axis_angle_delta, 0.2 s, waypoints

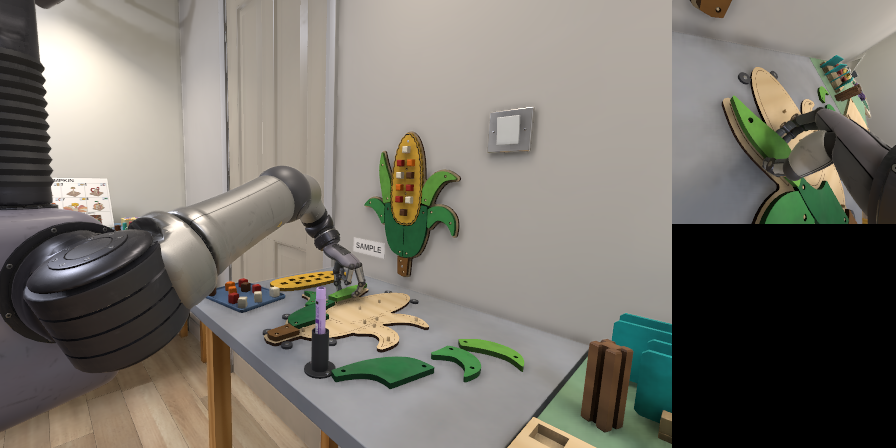R 607 -94 25, 0 0 -100, -2 -100 0, 30, tips 12 17 104, 20 60 105, 5 60 105, -9 36 46. Base. Camera -74 -477 286, 84 52 -13, 53 -85 2

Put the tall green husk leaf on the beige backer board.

position: -0.1 -0.1 -0.6; rotation: -0.47 0.87 0.15 0.1; gripper: 1.5; thumb: 0.1 1.6 -0.4; index: -0.1 -0.7 -0.2; middle: 0.1 -0.8 -0.3; ring: 0.0 0.0 0.0
base: 0.0 0.0 0.0
